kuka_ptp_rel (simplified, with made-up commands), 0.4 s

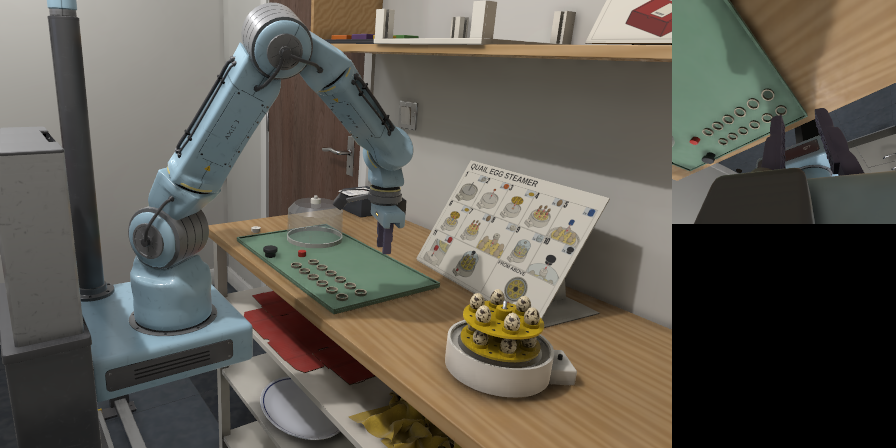R joints 54 27 47 117 -42 55 15, 466 -133 145, 0 0 -100, -36 -93 0, 32. Torso joints 524. Base. Camera -208 -975 514, 53 80 -30, 84 -54 4

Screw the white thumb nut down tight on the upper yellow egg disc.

PTP_REL {A1 -11.07, A2 -0.92, A3 0.70, A4 4.82, A5 0.04, A6 -4.05, A7 10.58}
